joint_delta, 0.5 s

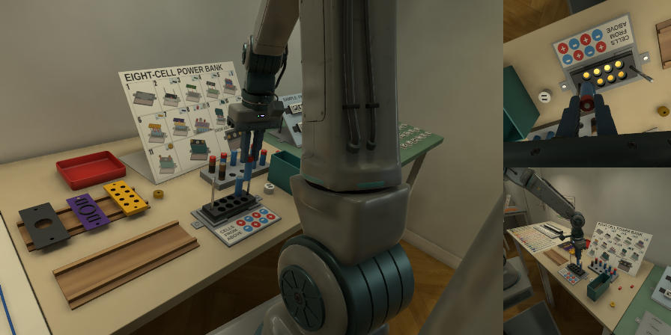R joints 4 16 -22 117 8 49 -23, 450 -161 951, 0 0 -100, 12 99 0, 17. Torso joints 470. Camera -66 250 1282, 68 -55 -48, -58 -81 12

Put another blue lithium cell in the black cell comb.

R516547515524527432475483
